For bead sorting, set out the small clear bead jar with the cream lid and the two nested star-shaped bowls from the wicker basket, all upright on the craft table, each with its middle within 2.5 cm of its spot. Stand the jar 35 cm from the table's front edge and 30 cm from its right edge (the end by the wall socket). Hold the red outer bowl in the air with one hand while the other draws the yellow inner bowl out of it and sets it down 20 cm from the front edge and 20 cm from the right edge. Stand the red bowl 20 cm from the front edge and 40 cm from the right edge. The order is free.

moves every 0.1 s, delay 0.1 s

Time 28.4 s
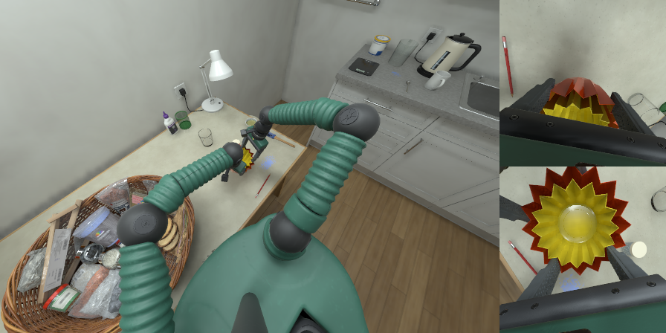C558 R496672380470595505443478579082e561568324 L477673360489592537417471547095e441592272

hold
R500499499500500500495
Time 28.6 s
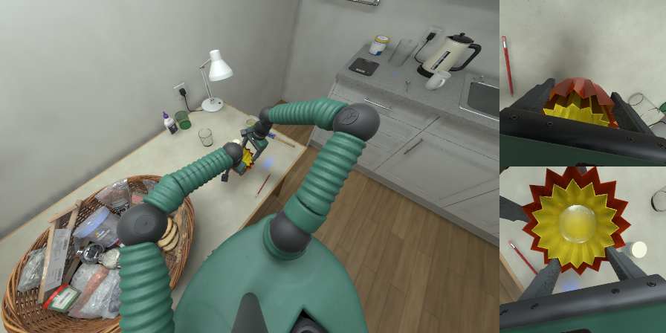C558 R496672380470595505443478579077e560568324 L477673360489592537417471547095e441592272

hold
R500499499501500500495
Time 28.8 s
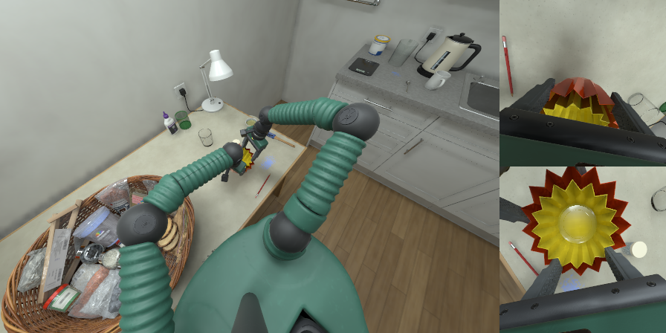C558 R496672380470595505443478579075e560568324 L477673360489592537417471547095e442592272

hold
R502494498
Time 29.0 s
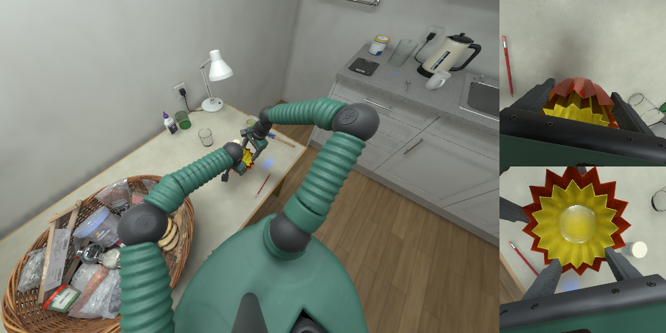C558 R496672380470595505443478579074e560568324 L477674360489592537417471547095e442592272

R504487498
R508477498e508497491
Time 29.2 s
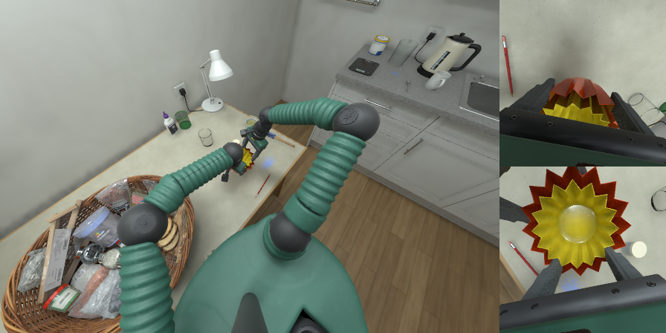C558 R496671380470595505443478579074e560568323 L477673360489592537417471547095e441592272

R512467498
R516460499
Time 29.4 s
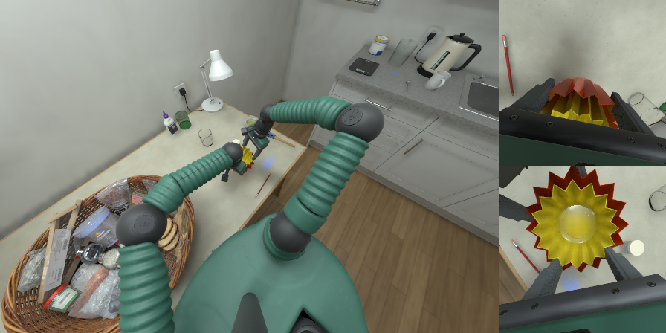C558 R498667380470595506443478579074e562566321 L477673360490592537417472547095e441592271

R519456501
R523461508499502499500
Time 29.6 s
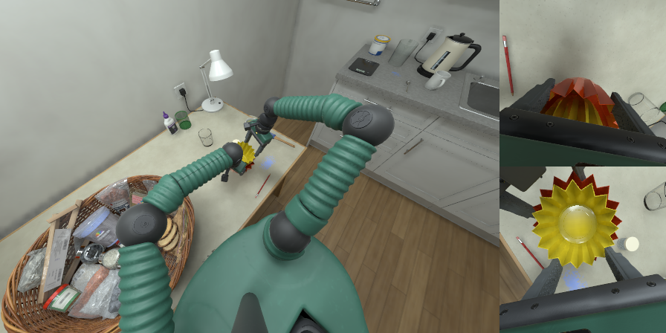C558 R501660380471595506443478579074e563564317 L477673360490592537417472547095e441592271

R529472521498506496500e500503504
R531484532497508494500
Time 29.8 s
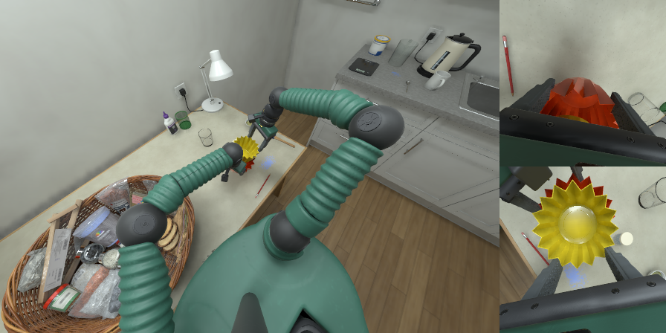C558 R506651382471596506444478580074e564562314 L477673360490592537417472547095e441592272

R532494539497510493500
R532500541497511492500
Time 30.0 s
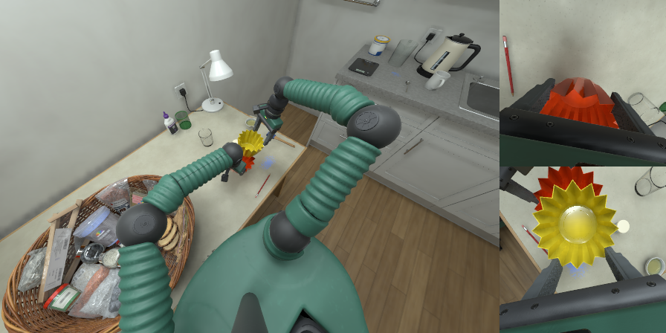C558 R512648388475597505448482583074e563563317 L477673361490592537417471547095e441592272

R532502540497511491500e486521532
R531506539498511491500e486525533 L501499499500499499500
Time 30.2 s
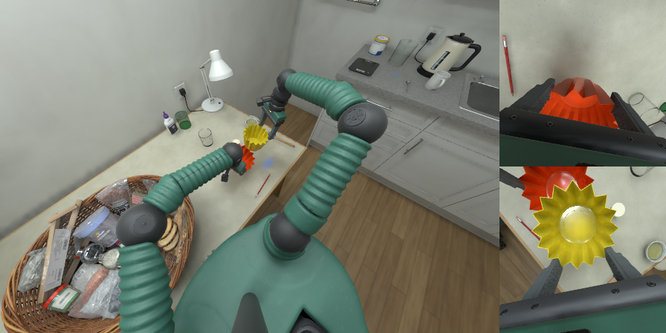C558 R519648397480598504454487588074e560566322 L477673360490592537417471547095e441592271

R529515537498511491500e484529533 L503501499500498497500
R525527530498510492500e485531530 L506505500500496494500
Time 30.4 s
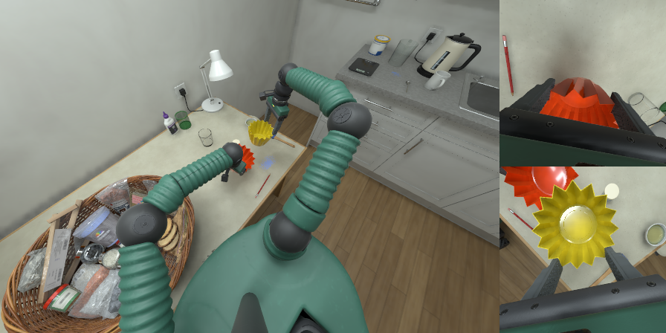C558 R525649405487599503460492591074e558571329 L477674360490592537416472547095e441592272

R519537522499508493500e489531525 L508507501500494491500
R513544514500506495500 L510509502499492489500
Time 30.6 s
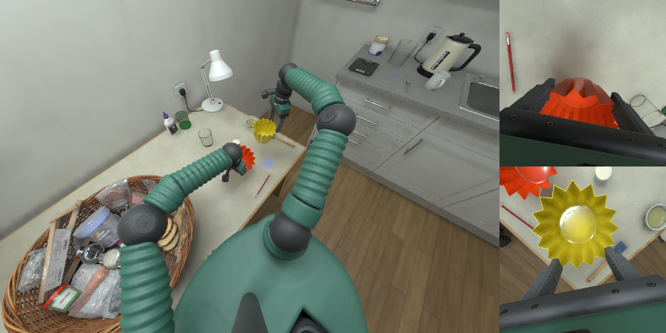C558 R530655412492600501466496594074e554577335 L479675361492593537414475545095e441594272

R508547508500504496500 L512510502499491488500
R505547504500503497500 L513510502500491488500
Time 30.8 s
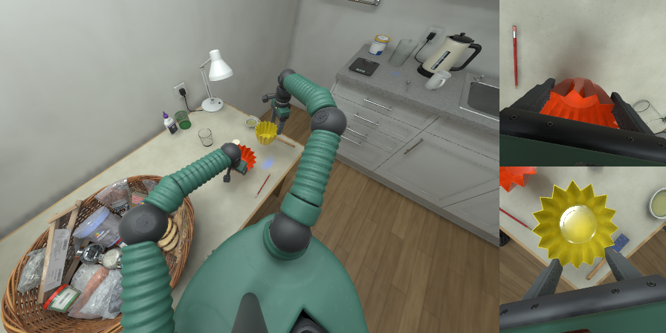C558 R533664415496600500471498596074e553583338 L480677361498593535410482540095e440596272

R503544502500503498500 L511510502500492489500
R502535501500502498500 L508507501500494491500
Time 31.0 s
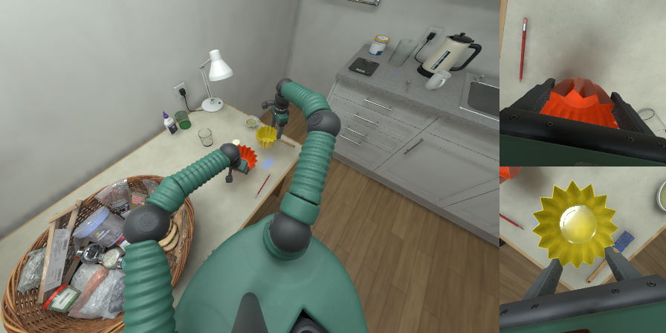C558 R535674417498600500473500596074e552588341 L483680362503594535406490534095e440598273

R502524500 L506505500500496493500
R501512499 L504502499501497496500
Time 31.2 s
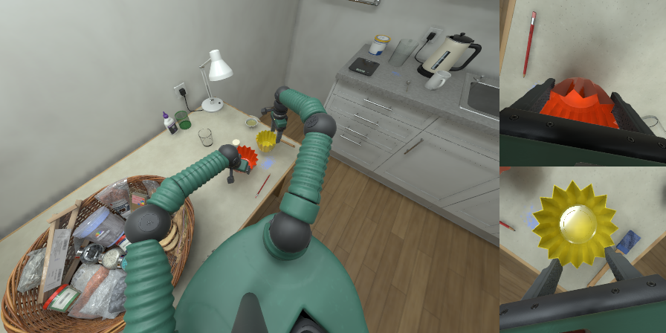C558 R535682417500600500474500597074e552591343 L485682363508593535404497529095e439600273

R501503498501501500500
hold
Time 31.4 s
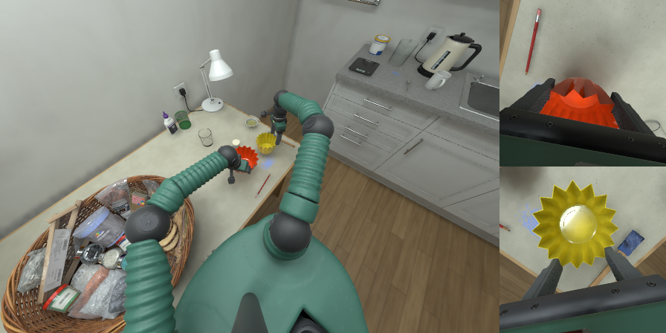C558 R535686417500600500474500597074e551593344 L486683363510593535404500527095e439601273

R500497498500500500500 L500497498500500500500
hold
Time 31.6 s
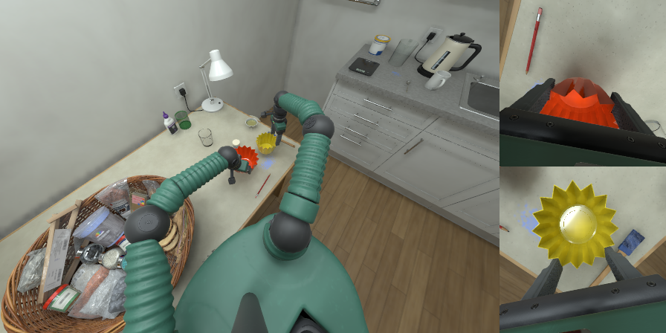C558 R535686417500600500475500597074e551593344 L486683363510593536404500527095e439601273

R499498499 L500498499
hold
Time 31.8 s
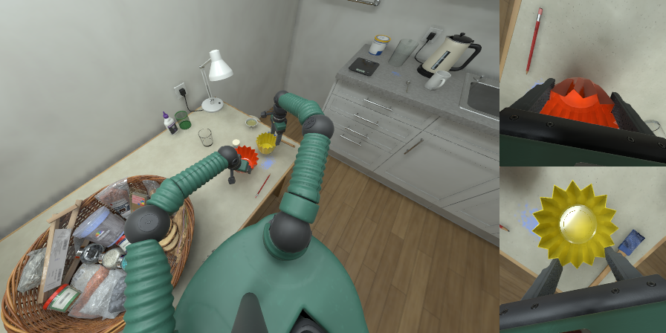C558 R535686417500600500475500597074e551593344 L486683363510593535404500527095e439601273

R500499498
R500506498e502510503
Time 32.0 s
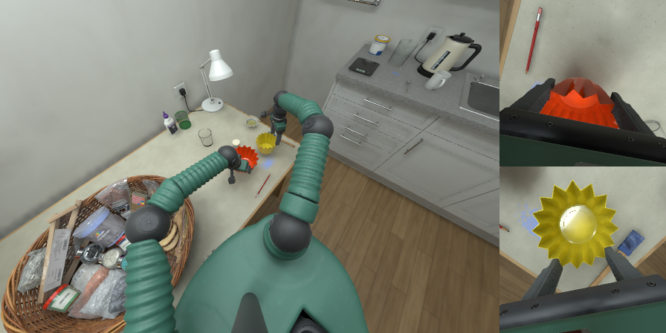C558 R535686417500600500475500597074e551593344 L486683363510593535404500527095e439601273

R500513498
R501514499
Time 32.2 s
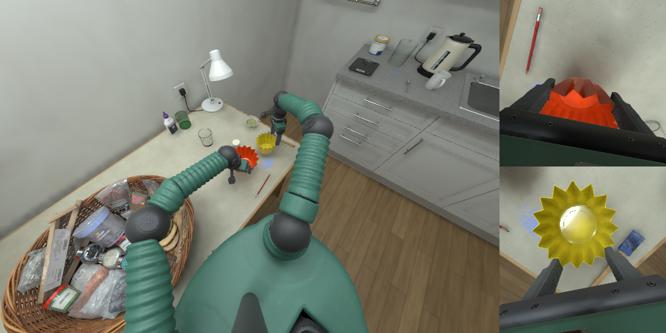C558 R535687417500600500475500597074e552594344 L486683363510593535404500527095e439601273

R500509499
R500504499
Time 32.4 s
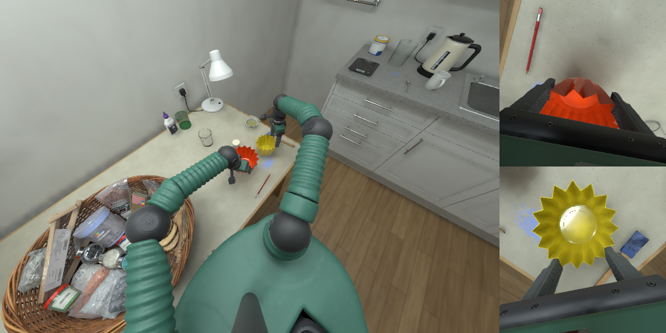C558 R535691417500600500475500597074e552597345 L486683363510593535404500527095e439601273

hold
hold
